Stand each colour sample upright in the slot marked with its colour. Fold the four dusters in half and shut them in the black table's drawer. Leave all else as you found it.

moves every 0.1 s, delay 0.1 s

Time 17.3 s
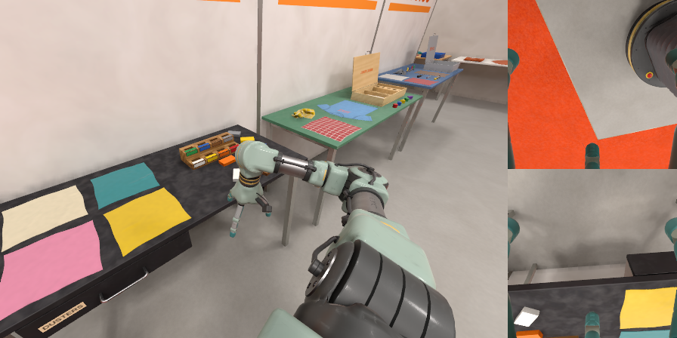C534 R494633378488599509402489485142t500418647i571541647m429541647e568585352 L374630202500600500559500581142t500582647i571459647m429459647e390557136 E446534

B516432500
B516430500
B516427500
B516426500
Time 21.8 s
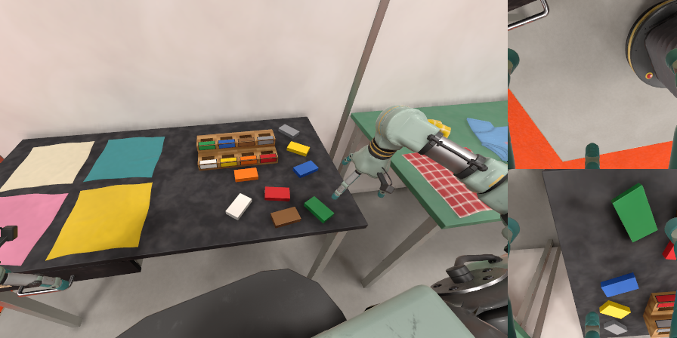C546 R578628359494599514410489542142t500418647i571541647m429541647e626581296 L382626279500600501594499535142t500582647i571459647m429459647e357552215 E479546

B538484555
B541483558
B537485551
B526490536
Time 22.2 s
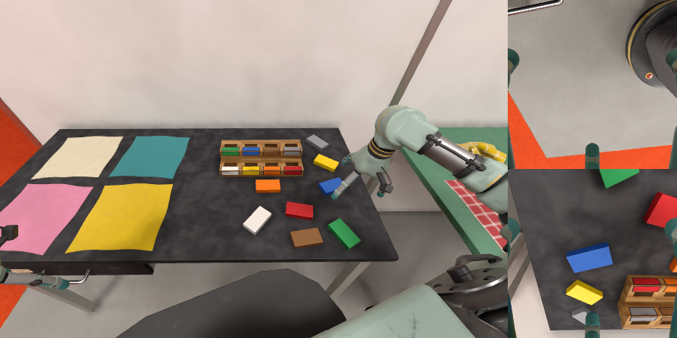C546 R578629358494599514410489542142t500418647i571541647m429541647e626581291 L381626279500600500594500535142t500582647i571459647m429459647e357552214 E479546

B511495517
hold
hold
hold
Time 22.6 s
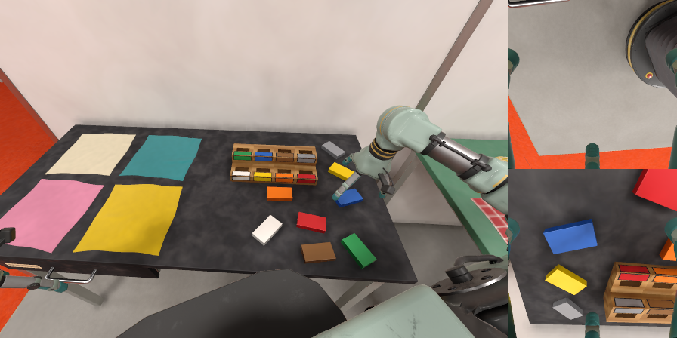C546 R578628357495599514410489542142t500418647i571541647m429541647e627580295 L382625277500600501594500535142t500582647i571459647m429459647e358552211 E479546

hold
hold
hold
hold
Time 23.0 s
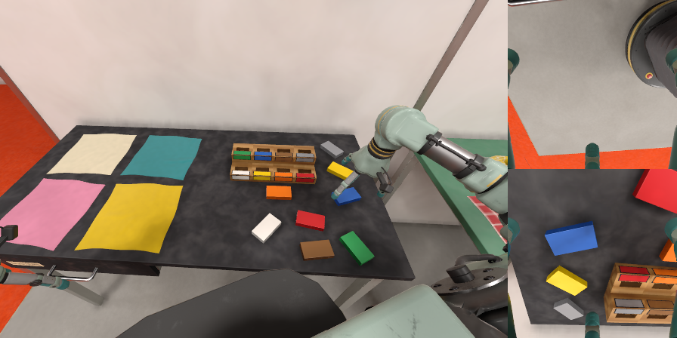C546 R578629359494599514410489542142t500418647i571541647m429541647e625581296 L381626279500600500594500535142t500582647i571459647m429459647e357552214 E479546

hold
hold
hold
hold
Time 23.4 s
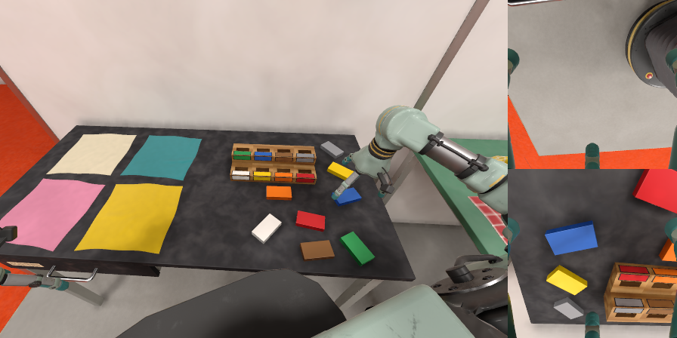C546 R578628358494599514410489542142t500418647i571541647m429541647e626581296 L382626279500600500594500535142t500582647i571459647m429459647e357552214 E479546

hold
E498501
E486505
E471511
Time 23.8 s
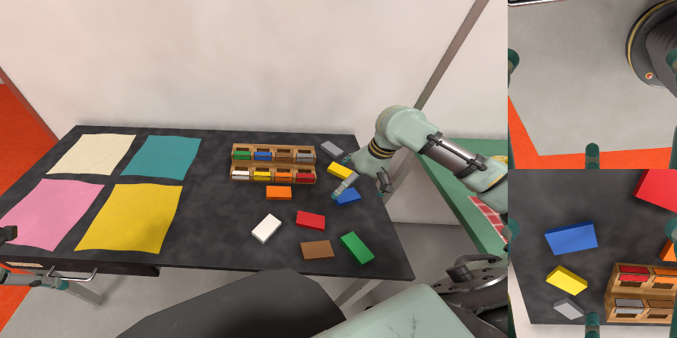C546 R578629359494599514410489542142t500418647i571541647m429541647e625581296 L381626278500600500593500535142t500582647i571459647m429459647e358552213 E479546

E464513
hold
hold
hold
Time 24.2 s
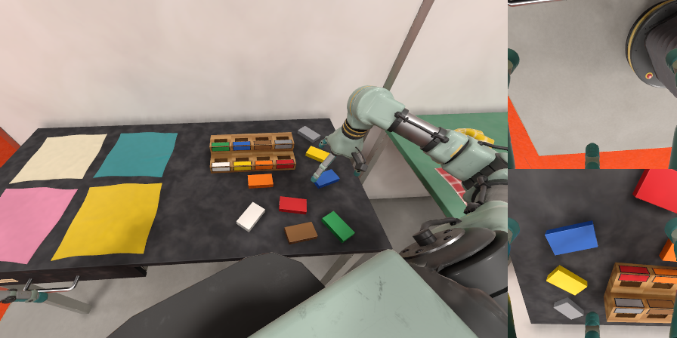C549 R562628367493599513405489531142t500418647i571541647m429541647e616580312 L376625264500600500588500547142t500582647i571459647m429459647e361551196 E472548

hold
hold
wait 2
R501500497500496500500t500506500i495497500m505497500
R501501496500492500500t500512500i490494500m510494500
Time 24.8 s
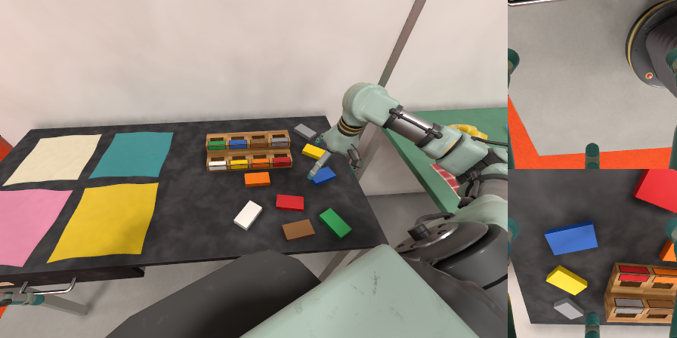C549 R560628368493599513405489530142t500418647i571541647m429541647e615580313 L376625263500600500588500548142t500582647i571459647m429459647e361551195 E472549

R501503493499486500500i490494500m510494500
R501504492499481499500t500509499i491495499m509495499
R501504491499478499500t500506500i491495500m509495500
R501505490499477499500t500506500i490495500m510495500
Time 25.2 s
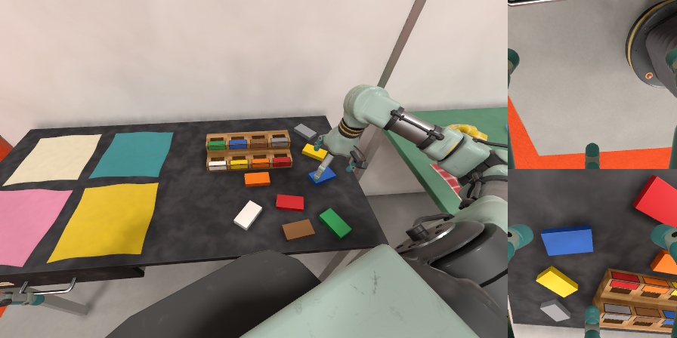C549 R560629366491599511402489514120t500431647i559534647m441534647e616580312 L376625263500600500588500548142t500582647i571459647m429459647e361551195 E472549

R501505490499477499500t500506500i490494500m510494500e499509496
R501505490499477500500t500507500i490494500m510494500
R501506490499477499500t500507500i490494500m510494500
R501506490499477500500t500508500i491495500m509495500
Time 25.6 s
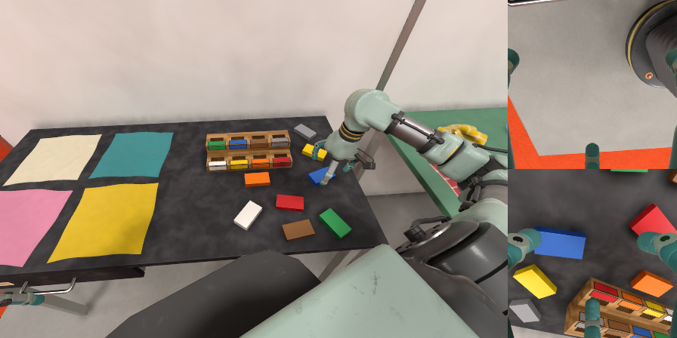C549 R560631363489599507401490488097t500439647i547527647m453527647e616582311 L376625263500600500588500548142t500582647i571459647m429459647e361551195 E472549

R501506490499476499500t500508500i496498500m504498500
R501505490499476499500t500509500i497498500m503498500e497509499
R501505490499476499500t500509500
R501505490499477499500t500503500i490494499m510494499
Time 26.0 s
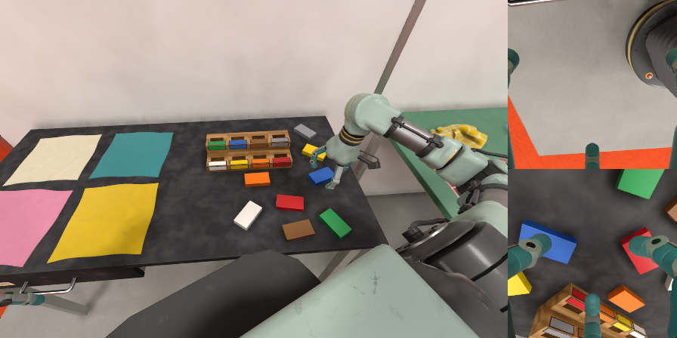C549 R560633360489599503408491462081t500449647i541524647m459524647e616584309 L376625263500600500588500548142t500582647i571459647m429459647e361551195 E472549

R501505490499477499500t500502500i499500500m501500500
R500505490498477499500t500502500
R500506490498477499500t500502500m496502500
R501506491499477499500e495510499
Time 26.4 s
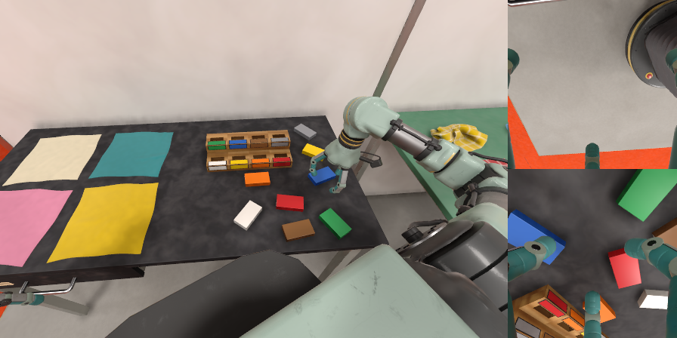C549 R560635357490599499421491440074t500453647i538522647m462522647e616586309 L376624263500600500588500548142t500582647i571459647m429459647e361551195 E472549

R501505491499477500500i501500500e495511499
R501505490499476500500
R500505490499476500500
R500505490499477499500
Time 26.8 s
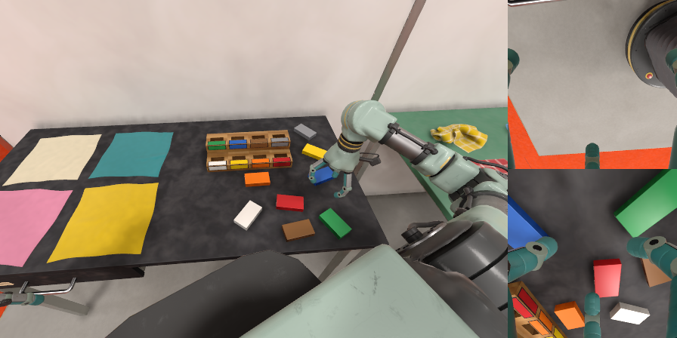C549 R561637355491599495439490421076t500454647i540523647m460523646e615589308 L376625263500600500588500548142t500582647i571459647m429459647e361551195 E472549

R501505490499477499500
R501506490499477499500
R501506490499477499500e495509499
R500506490499477499500e494510499
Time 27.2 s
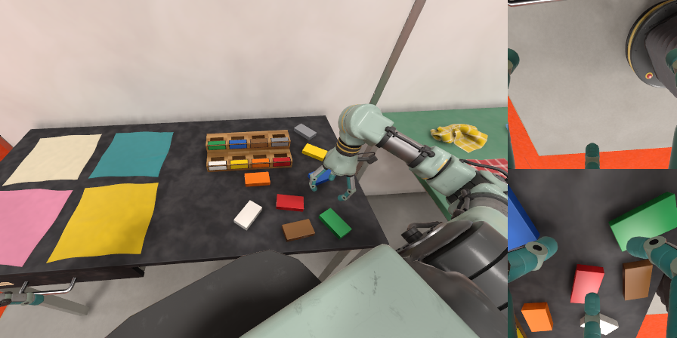C549 R561639352494599492462490408076t500454647i540523647m460523646e614590308 L376624263500600500588500548142t500582647i571459647m429459647e361551195 E472549

R500505490499477499500e494509500
R500505490499476499500e495508500
R500505490498476499500e495508500
R500506490498476500500
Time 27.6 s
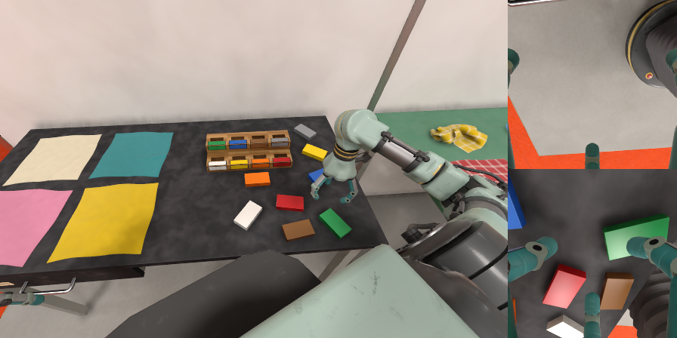C549 R561642349498599489487489401076t500454647i540523647m460523646e613593307 L376625263500600500588500548142t500582647i571459647m429459647e361551195 E472549

R501505491499477500500
R501506490499477499500
R501505490499477499500
R500505490499477499500
